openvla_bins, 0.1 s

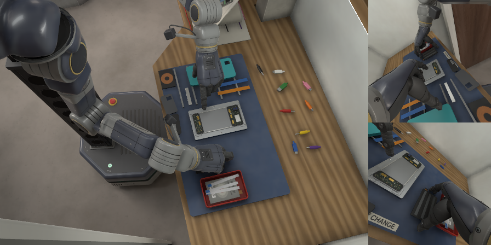R 71 114 913, 3 37 93, 97 -22 5, 96, tips 15 -11 123, 23 104 125, 6 105 125, -10 40 66, -22 39 59. L 48 -99 939, -10 45 89, -23 -88 41, 72, tips 15 13 123, 15 -105 124, 6 -43 74, -10 -40 66, -22 -39 59. Base. Camera 920, -4 -37 -93

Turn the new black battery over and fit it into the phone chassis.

128 129 129 128 128 128 255 128 128 128 128 128 128 128 128 128 128 128 128 128 128 128 128 128 128 128 128 128 191 128 128 128 128 128 128 128 128 128 128 128 128 128 128 128 128 128 128
